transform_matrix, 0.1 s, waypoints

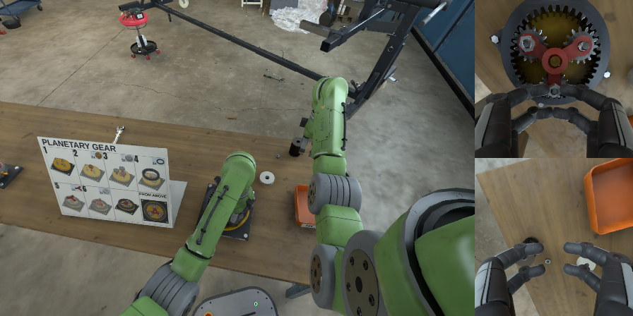R 549 -396 131, 0 0 -100, -82 57 0, 27, tips 19 -21 131, 18 21 131, -18 22 131, -18 -21 130. L 383 -87 75, 0 0 -100, 60 -80 0, 13, tips 19 15 131, 18 -14 131, -18 -8 128, -18 6 128. Base. Head -13 53. Camera 105 -19 753, 59 -14 -80, -23 -97 0
right matrix: -0.569 -0.822 -0.002 0.549 -0.822 0.569 0.001 -0.396 0.000 0.002 -1.000 0.131; gripper: 0.027; thumb: 0.019 -0.021 0.131; index: 0.018 0.021 0.131; middle: -0.018 0.022 0.131; ring: -0.018 -0.021 0.130
left matrix: 0.799 0.601 0.000 0.383 0.601 -0.799 0.002 -0.087 0.001 -0.002 -1.000 0.075; gripper: 0.013; thumb: 0.019 0.015 0.131; index: 0.018 -0.014 0.131; middle: -0.018 -0.008 0.128; ring: -0.018 0.006 0.128
base: 0.000 0.000 0.000
head: -0.230 0.920

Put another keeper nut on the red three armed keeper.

right matrix: -0.569 -0.822 -0.002 0.550 -0.822 0.569 0.001 -0.397 0.000 0.002 -1.000 0.130; index: 0.018 0.022 0.131; ring: -0.018 -0.022 0.130
left matrix: 0.795 0.606 -0.006 0.384 0.606 -0.796 -0.001 -0.087 -0.005 -0.003 -1.000 0.075; gripper: 0.019; thumb: 0.019 0.019 0.131; index: 0.018 -0.017 0.131; middle: -0.018 -0.011 0.128; ring: -0.018 0.009 0.128
head: -0.219 0.919
